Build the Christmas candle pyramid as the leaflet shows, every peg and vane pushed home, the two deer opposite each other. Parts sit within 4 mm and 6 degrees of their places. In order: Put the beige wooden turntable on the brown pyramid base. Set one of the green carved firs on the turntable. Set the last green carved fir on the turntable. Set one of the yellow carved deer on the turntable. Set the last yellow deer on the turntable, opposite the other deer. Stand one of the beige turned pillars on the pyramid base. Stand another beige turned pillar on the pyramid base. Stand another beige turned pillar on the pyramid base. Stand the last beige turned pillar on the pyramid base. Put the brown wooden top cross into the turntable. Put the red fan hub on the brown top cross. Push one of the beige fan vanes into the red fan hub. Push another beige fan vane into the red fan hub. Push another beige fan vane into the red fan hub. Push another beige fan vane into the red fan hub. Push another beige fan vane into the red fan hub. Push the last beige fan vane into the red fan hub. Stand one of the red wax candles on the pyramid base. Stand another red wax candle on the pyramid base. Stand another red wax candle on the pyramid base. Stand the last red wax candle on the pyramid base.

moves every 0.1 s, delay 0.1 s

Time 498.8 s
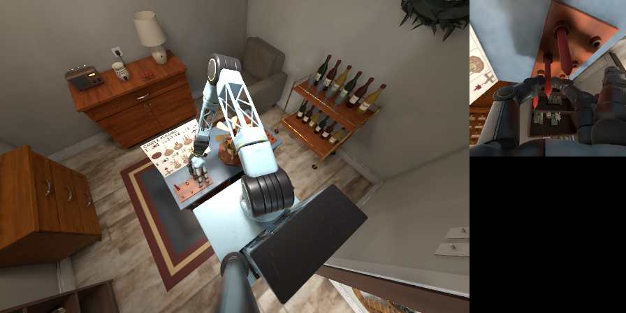C561 R423765365470586459577497437006t500484675i530610669m500514677r470609669e487599407

R504474525499489503500r500492505
R506476544499482506500r500492504
R509479555499477509500
R511480561500475511500
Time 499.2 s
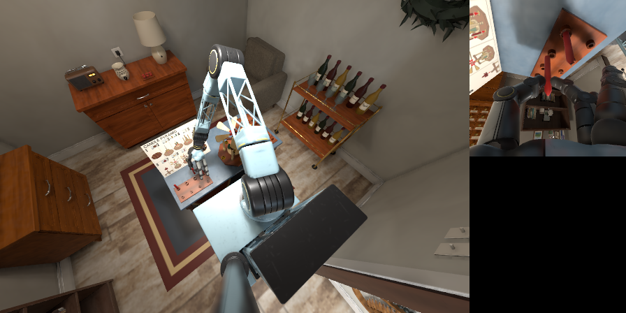C561 R424755374472584454585500448006t500484675i530607671m500514677r470600674e490590406

R513481563502475513500i500499500r500497501e529507509
R515483562503476513500e529510509
R518485562504476512500i500499501e524513508
R520491562503475509500i500496502e512519507
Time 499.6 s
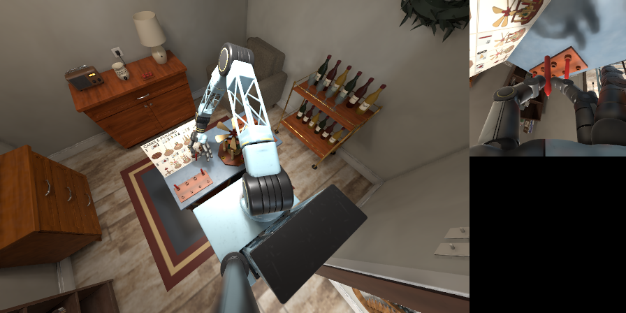C561 R429747399476581447597516481006t500484675i530605671m500514677r470595676e500592409

R522497562503474506500e501526507
R526506558502473501500i500501499e489531505
R531511555501473497500e480536503
R538514548501475493500e477535501
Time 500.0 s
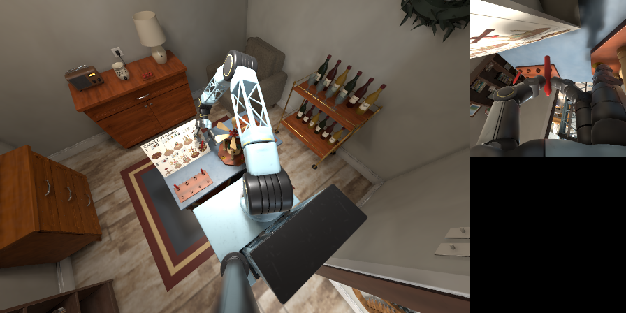C561 R439744424489582443595525518006t500484675i530598676m500514677r470595676e502601411

R545516542502477490500e480530499
R551515532505480489500
R556513523507484489500
R554512515508487490500
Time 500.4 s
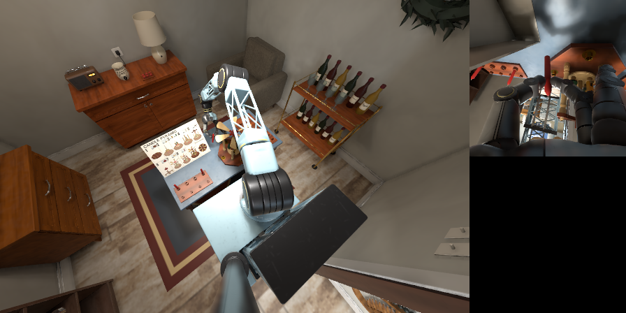C561 R458750442516583446587514548006t500484675i530603674m500514677r470595676e495613412

R549511509509490492500
R535511504507494494500e502490499
R522510501505497496500
R510508500
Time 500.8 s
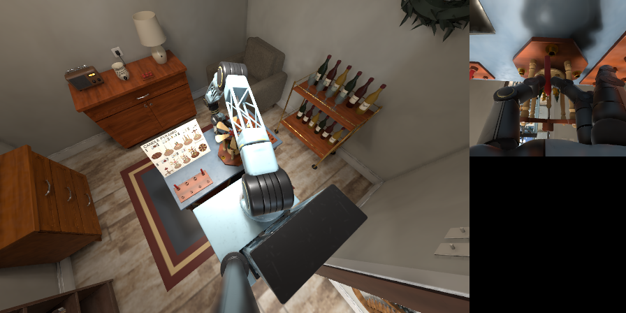C561 R477755447532585458580500560006t500484675i530603674m500514677r470595676e496609411

R503504500
hold
hold
hold
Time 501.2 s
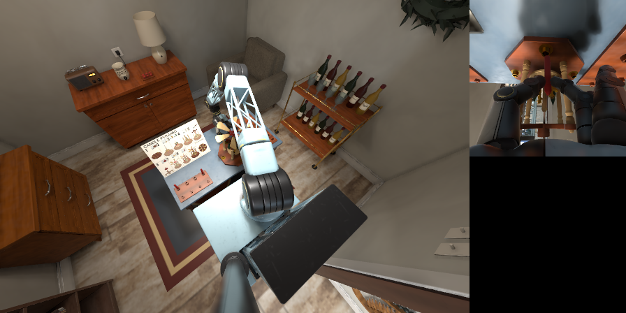C561 R480757447534585460579497561006t500484675i530603674m500514677r470595676e496609411

R499500500500499500500
R498502499
R497504498
R498505499
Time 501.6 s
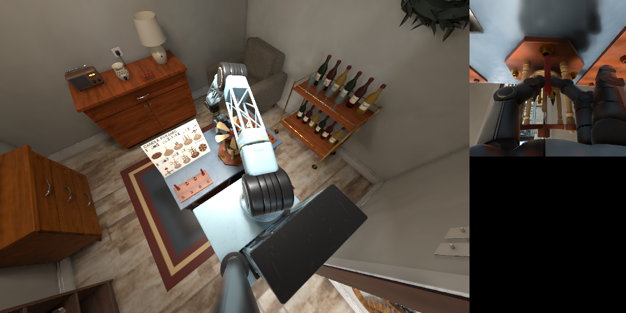C561 R479757447534585461579497562006t500484675i530603674m500514677r470595676e495609411

R499504500
R500505500
R500505499
R500505499
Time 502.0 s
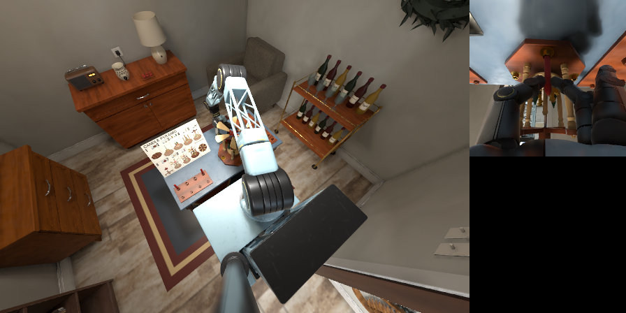C561 R479759447534585461579497562006t500484675i530603674m500514677r470595676e494611411

R500504499
R500505500
R499505500
R499505499
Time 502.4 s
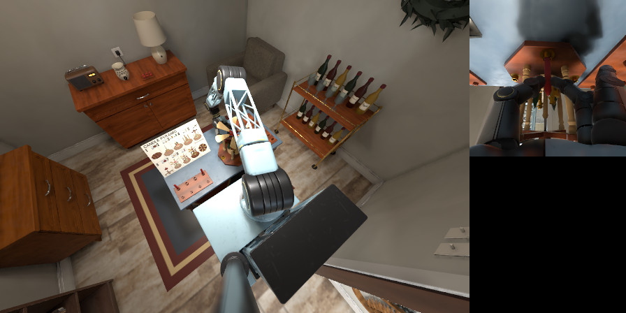C561 R479761447534585461579497562006t500484675i530603674m500514677r470595676e494613411

R500505499
R500505499
R500504500
R500500500
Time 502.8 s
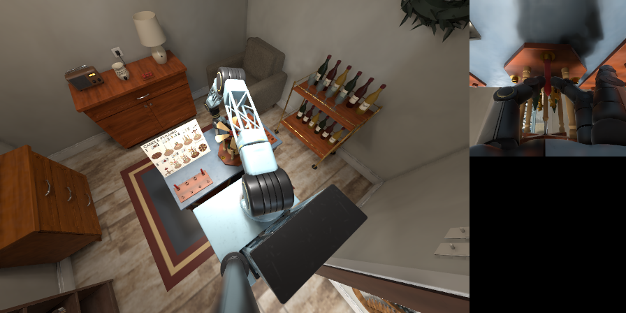C561 R479763447534585461579497562006t500485675i530603674m500514677r470595676e494614412

hold
hold
hold
hold
hold
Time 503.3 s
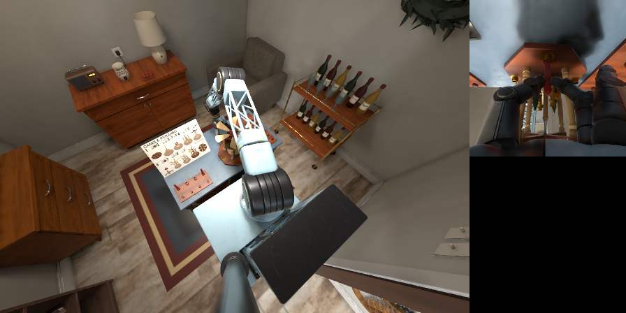C561 R479763447534585461579497562006t500485675i530603674m500514677r470595676e494614411

Rt500513494i500503498m500477489
Rt500501499i500501500m500497499
Rt500499500m500501500
hold
Rt500499500
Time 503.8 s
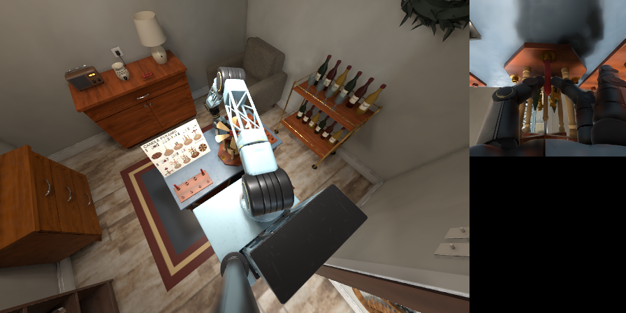C561 R479763447534585461579497562010t500483675i530603674m500516678r470595676e494614412

Rm500500499
Rt500496500i500503498m500503500r500505497
Rt500496500m500504500
Ri500502499r500505498
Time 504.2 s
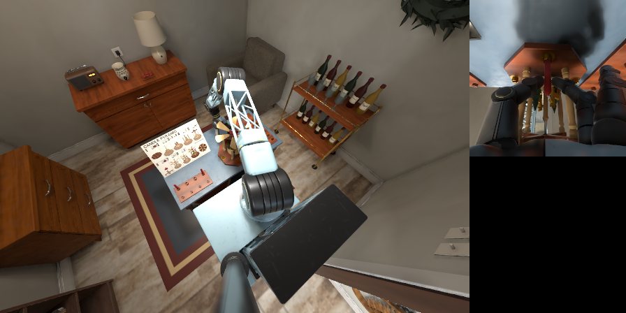C561 R479763447534585461579497562014t500481675i530604673m500518677r470597675e494614411

Ri500510493r500513493
Ri500513491r500517490
Rt500499501i500512491r500519488
Ri500508493r500514490
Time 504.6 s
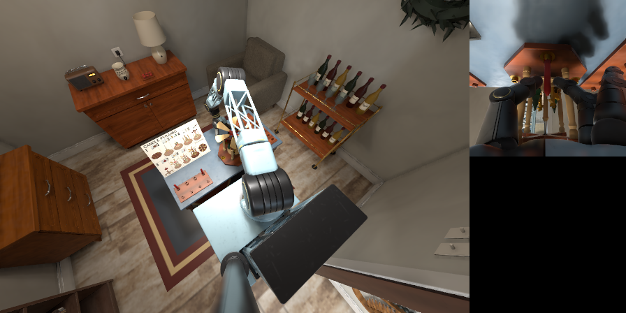C561 R479763447534585461579497562019t500478675i530613667m500520678r470611667e494614411

Ri500505496r500509493
Ri500507494
R499496501t500496500m500504501r500505496
R496487505t500493500m500507501
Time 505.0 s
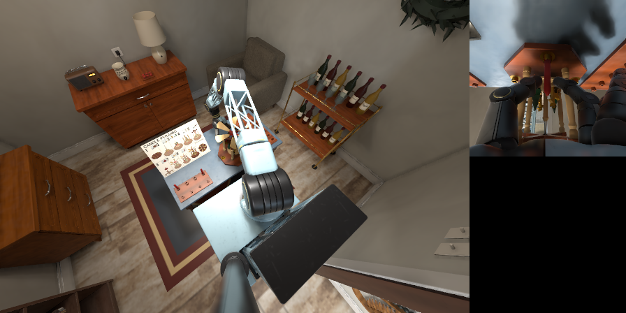C561 R479763447534585461579497562020t500477676i530622660m500520678r470622660e494614411

R491478508t500492500m500508501r500502498
R487472507500497502500i500501499m500505500r500501499
R481467500500492505500t500497500
R472461488500486509500e500457493
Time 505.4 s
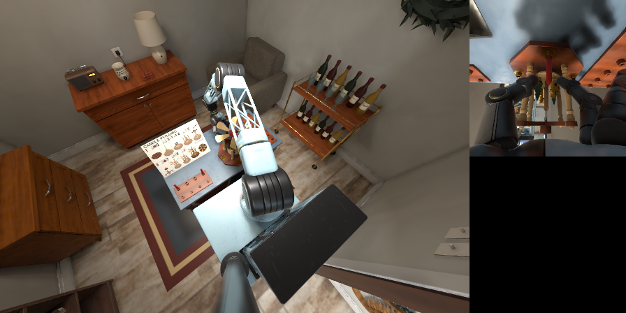C561 R475754449533586462577498564035t500470676i530624658m500528678r470624657e493609411

R464459476499481510500e497450488
R458464466499478508500e488454485
R456476459499478503500i500502498e475467483
R456492454498481497500
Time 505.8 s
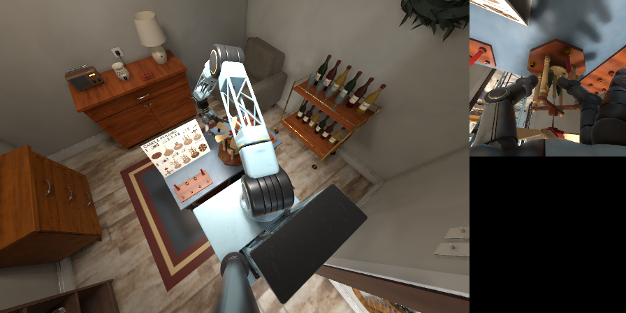C561 R459739439532590471556507583035t500469676i530623658m500528678r470625657e490590406

R458505450498485492500
R462514447498488489500
R464517446499490488500e443519478
R466518445499491487500e445525477
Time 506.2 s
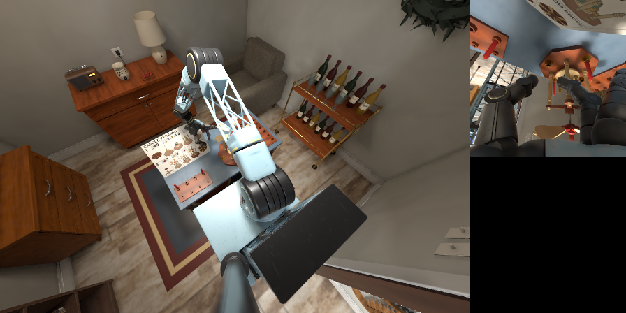C561 R444741418548585477538504592036t500469676i530623659m500528678r470625657e471588398

R466518446499491487500e446528474
R466518445498491487500
R466517445498491488500
R466515447499491488500
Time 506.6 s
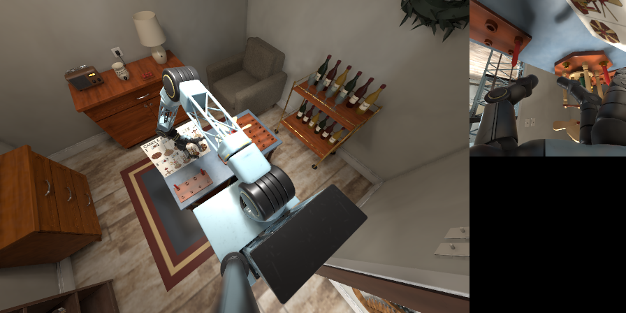C561 R430748395565574483526499596036t500469676i530623659m500528678r470625657e448599387

R472514453499492490500e459532468
R482514464499494492500e474526477
R494511478499496495500
R499506491
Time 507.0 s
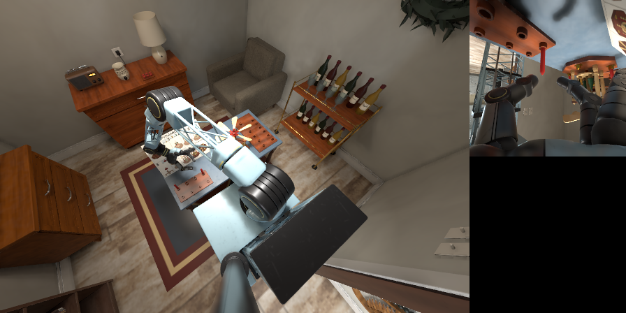C561 R420753378576565489516498599036t500469676i530623659m500528678r470625657e431611374

R500501497500500500500
R500500500
hold
hold
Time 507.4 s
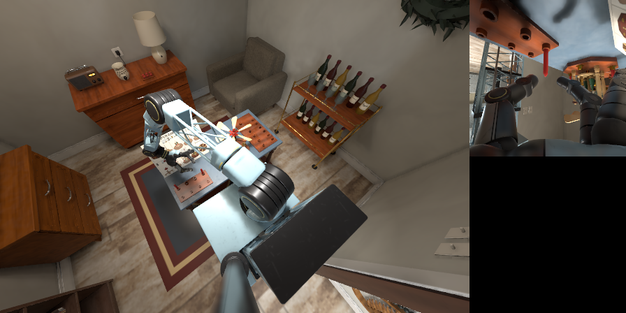C561 R420754376576564490515498599036t500469676i530623659m500528678r470625657e429613372

hold
R509506498t500504500i500502498m500497500
R518514496t500505500m500495500
R526521494t500505500m500495500
R529524494t500505500m500495500
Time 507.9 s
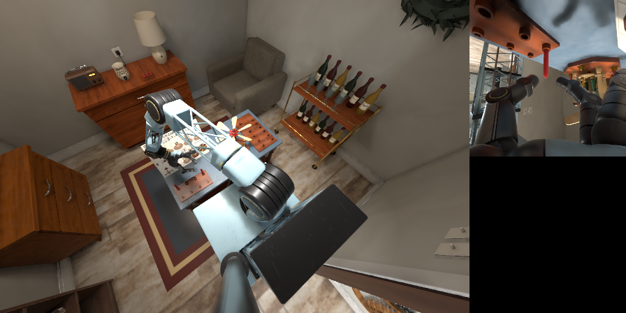C561 R423757376576564490515498599031t500472676i530622659m500526678r470625657e430614373

R526522494t500505500m500495500
R520517496t500505500m500495500e505507506
R511509498t500505500m500495500
Rt500505500m500495500
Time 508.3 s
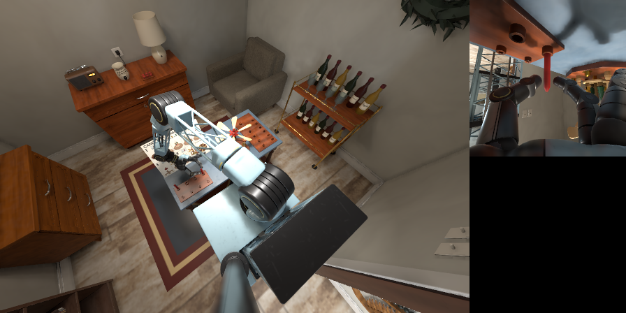C561 R434766374576564490515498599020t500477676i530622660m500520678r470625657e431618375

Rt500505500m500495500
Rt500505500m500495500
Rt500502500m500498500
Rt500509496i500501499m500485493r500497503
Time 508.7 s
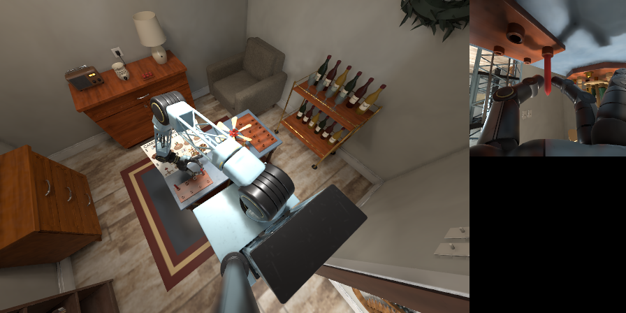C561 R435767373576564490515498599011t500482676i530622660m500516679r470625657e432618375

Rt500519491i500498502m500470484r500493506
Rt500526486i500494505m500460476
Ri500492506m500462477r500492506
Ri500491506m500461477r500492506
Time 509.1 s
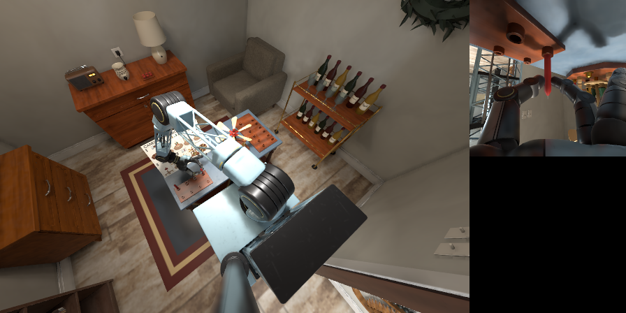C561 R435767373576564490515498599007t500484675i530619662m500514677r470619662e432618375

R500498500i500494504r500492506
R500491500t500524488i500498501r500492505
R501483501r500492505
R508480507500497500500i500503498r500492505
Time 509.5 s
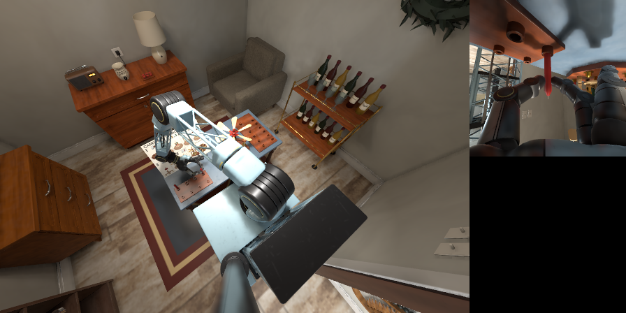C561 R435766373576564490515498599006t500484675i530605672m500514677r470610668e432617375

R516482514500493500500r500492505
R528489524500488500500e508481505
R537494532500485500500
R544495536500482499500
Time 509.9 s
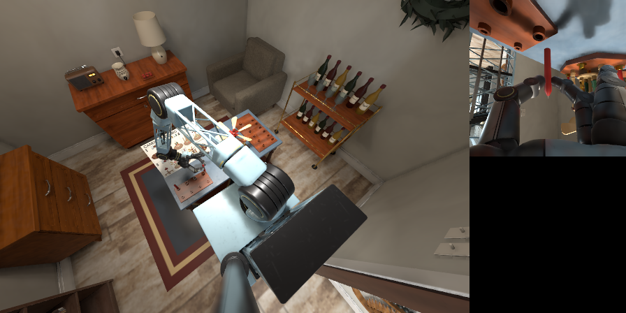C561 R441759379576564497506497600006t500484675i530604673m500514677r470601674e434608376

R544494537500481499500e507481502
R544494537500481500500e507482502
R544495537500481500500e506482501
R538495532500483500500e504486500
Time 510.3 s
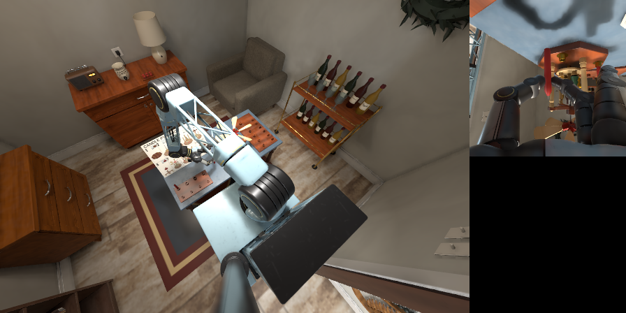C561 R459756395575564516481498598006t500484675i530604673m500514677r470600675e437601378

R530495524501486500500e502490499
R520500516501491500500e500496499
R511505509501495500500
R504505504
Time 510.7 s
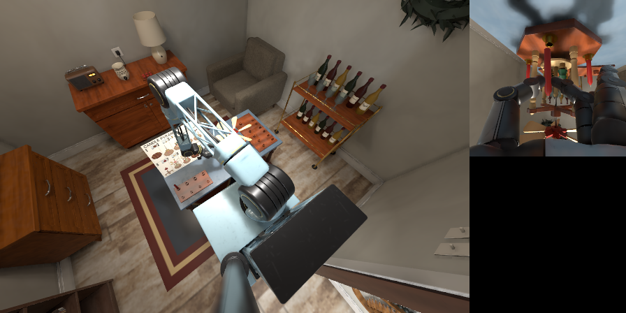C561 R472756406571564530462498592006t500484675i530604673m500514677r470600675e439597378

R501502501500499500500
hold
hold
hold
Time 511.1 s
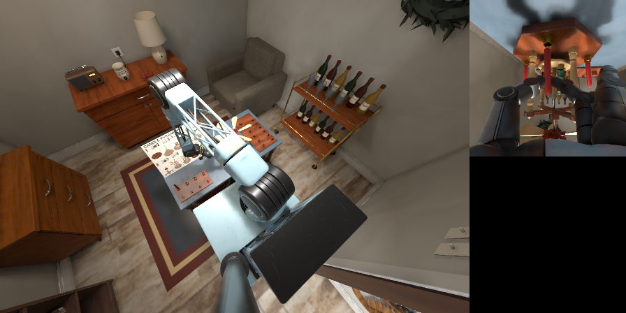C561 R473757407570564532460498592006t500484675i530604673m500514677r470600675e438598378

hold
R500502500501500500500
R501505500
R500506500501500500500
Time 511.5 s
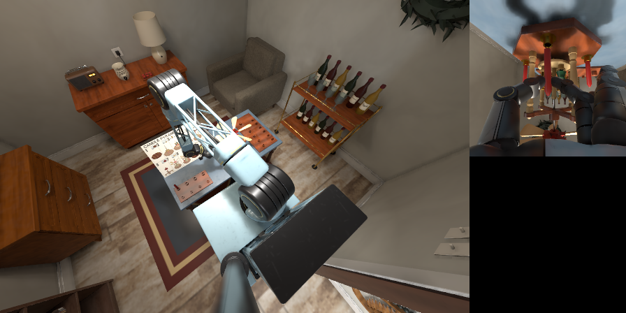C561 R473757407570564532460497592006t500484675i530604673m500514677r470600675e438598378

R500505501
R500505501
R501505500
R501505499
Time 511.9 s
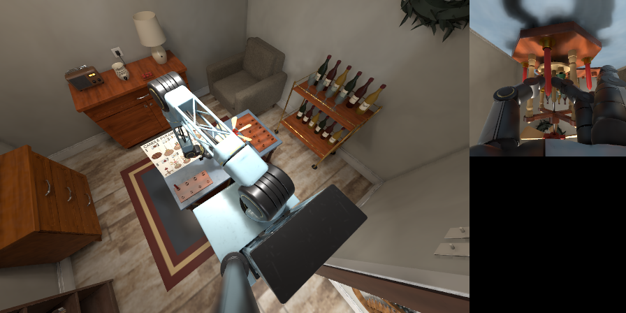C561 R473760407570564533460497592006t500484675i530604673m500514677r470600675e437601378

R500505499
R500505499
R500505499
R500505499
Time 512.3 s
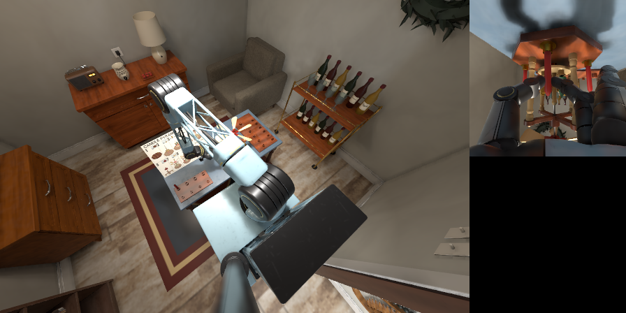C561 R473762407570564533460497592006t500484675i530605673m500514677r470600675e437603378

R500505499
R500505500
R500504500
R500500500
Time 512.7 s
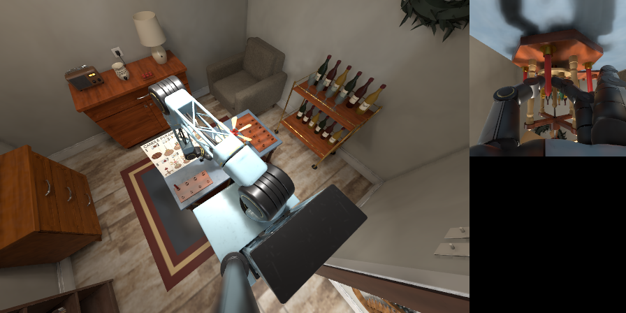C561 R473764407570563533460497592006t500484675i530605673m500514677r470600675e436605378

hold
hold
hold
hold
hold
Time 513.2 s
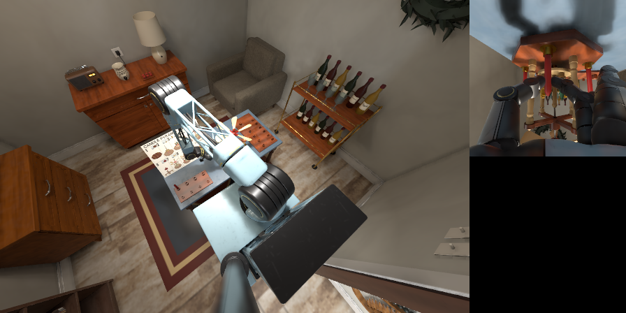C561 R473764407570564533460497592006t500484675i530605672m500514677r470600675e436605377

Rt500519491i500503498m500467483
Rt500508497i500501499m500487495
Rt500499500i500501500m500499500
Rm500501500
Ri500502499
Rt500500499m500500499
Rt500498500i500501500m500502500r500502499
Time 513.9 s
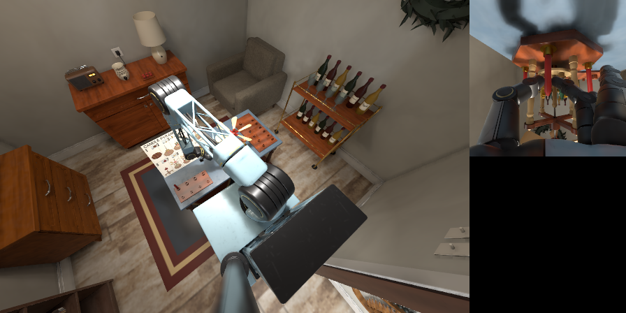C561 R473764407570564533460497592011t500482675i530605672m500517678r470600675e436605377

Rt500496500i500501499m500504500
Rt500495500m500504500
Rt500497500i500506496r500506496
Ri500512492m500501500r500513492
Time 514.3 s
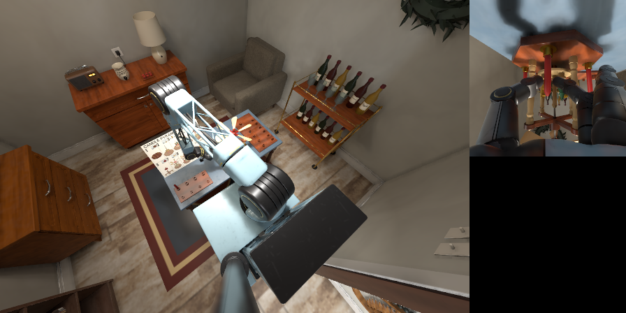C561 R473764407570564533460497592018t500479675i530602674m500520678r470601674e436605377

Ri500518487r500518488
Rt500499501i500512491
Ri500506495r500510491
Ri500505496r500505496
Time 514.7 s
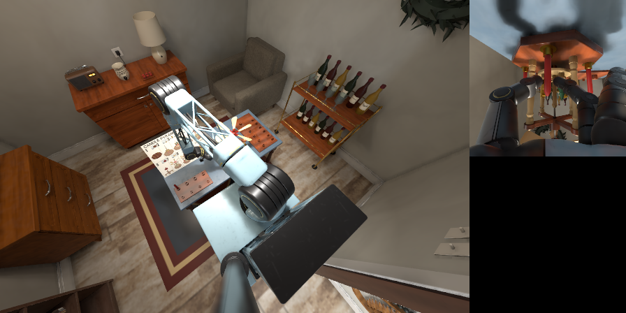C561 R473764407570564533460497592020t500477675i530616665m500521678r470618663e436605378

R500499499t500498500i500506495m500502500r500505496
R494493497t500495500i500506495m500505500r500505496
R486487494t500493500i500505496m500508500r500505496
R478483491t500494500i500505496
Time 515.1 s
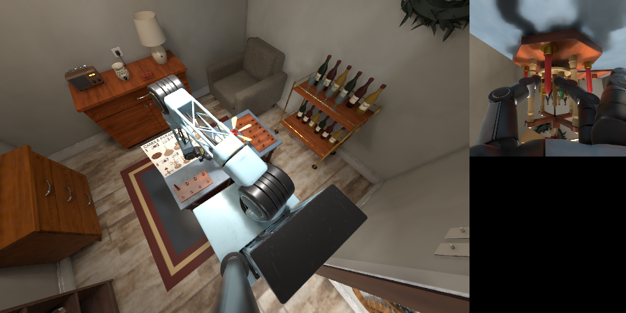C561 R471762406570564533460497592025t500475676i530618663m500523678r470622659e436604377

R474483488500502500500t500496500i500505496
R464488483500507499500i500504496e496497495
R453495476500512498500e495508497
R445501470499515498500i500502498e492517496
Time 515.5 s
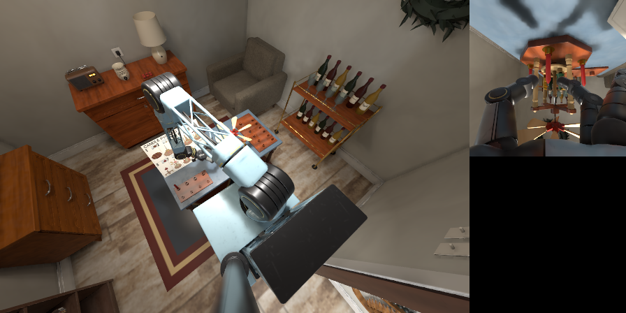C561 R458756400572563529465497594035t500470676i530623658m500529678r470624657e434599374

R442501468499516498500e489523494
R442500467499517499500e489522493
R442499468499517499500e488523491
R442499468499516500500e488523490
